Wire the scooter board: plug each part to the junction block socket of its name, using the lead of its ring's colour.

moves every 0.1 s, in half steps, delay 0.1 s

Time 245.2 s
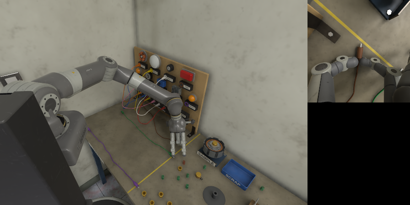C535 R540698426520597485481489402002t500486658i530625657m500512661r470625656e439584441

Rt500503499i500493506m500495497r500493506
hold
Ri500494505r500493506
Ri500494504r500492506
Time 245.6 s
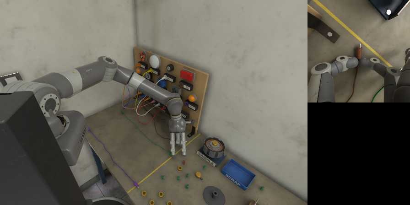C535 R540698426520597485481489403000t500487657i530618663m500511659r470623658e439585441

Rt500503499i500494504m500495498
Rt500504498i500494504m500494497r500492506
Ri500494504m500493497
Rt500505497i500493504m500492496
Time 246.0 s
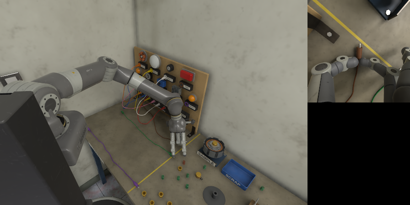C535 R540698425519597484481488403000t500487657i530610668m500510660r470622659e439585441

R500496494i500493504
R504484480t500506496i500493504m500491495r500492506
R508466464t500507496i500494504m500490495r500492506
R510446448500500500500i500494503r500492505
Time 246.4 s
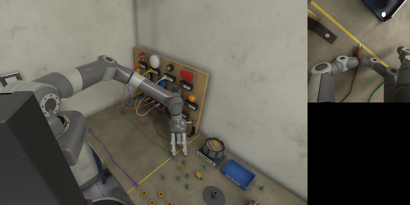C535 R541694421520597485481489402000t500487657i530602673m500510660r470615664e440582441

R511428443499502501500t500505497i500494503m500493496r500492505
R511416443494502502500t500503498m500496498r500492505e506458500
R509410447493500504500m500495498r500493504e506458500
R508406455491500505500t500504497i500498501m500494497r500493504
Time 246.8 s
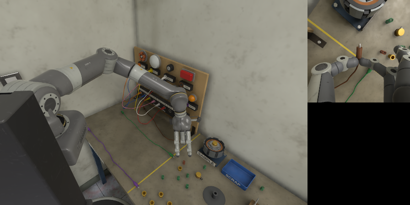C535 R543677409518597482481486403000t500487658i530597675m500510660r470606670e441572441

R505402461488500505500t500505497m500493496r500493504
R503398470487498506500t500506497m500492496
R500398482487496506500t500506496m500491495r500495503
R496396490485498508500t500507496i500499500m500489494r500495503e492464499
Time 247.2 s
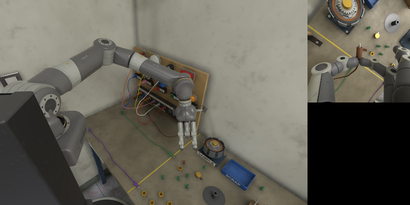C535 R544657402515596475482478404000t500487658i530596676m500510660r470600673e441563441

R493396495484498509500r500495503
R491396502484496509500
R488396511484494509500
R485398516484494509500
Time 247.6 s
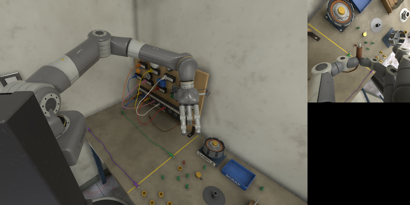C535 R542634401511593465487467407000t500487658i530595676m500510660r470595676e438554441

R482400522484494509500
R479402527485492510500e482468497
R473404532485492510500
R468408536485494510500
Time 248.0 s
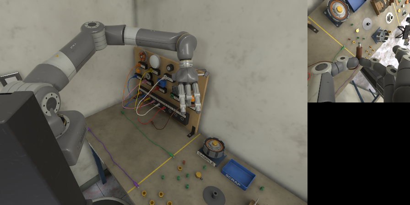C535 R537611406507589455495456410000t500487658i530595676m500510660r470594677e434545440

R464410540487494512500
R458414543488494513500
R453420547489494512500
R446426551488492511500
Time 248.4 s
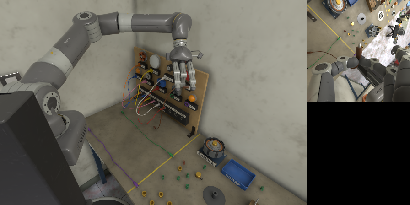C535 R527589416502584446503446416000t500487658i530595676m500510660r470594677e428534438

R439432552491492511500
R433438554494494511500
R429446555494494511500e464474492
R423454558495494510500
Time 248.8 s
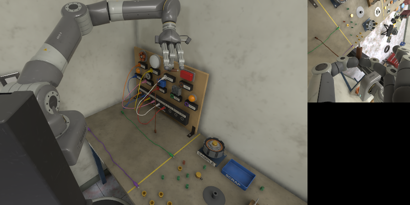C535 R514576425500582442511442419000t500487658i530595676m500510660r470594677e421528436

R417462557498494510500
R413468556499492508500
R412476554501492507500
R407484555504494507500
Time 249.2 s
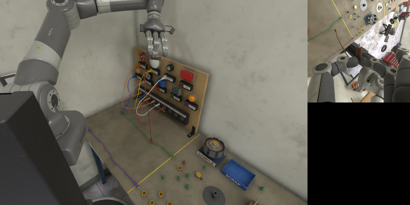C535 R494567439500581441519442421000t500487658i530595676m500510660r470594677e407520433

R406490554505494506500
R405494549507492505500
R402502546510492505500e436482479
R401506545511492504500
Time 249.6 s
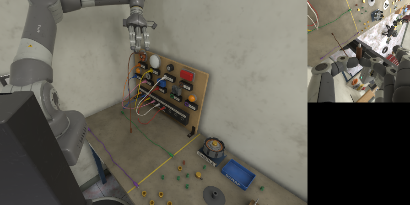C535 R475566448501583444525446420000t500487658i530595676m500510660r470594677e397516429

R424508535510494502500t500507495m500490495
R465504515
hold
R504502502t500506496m500492496
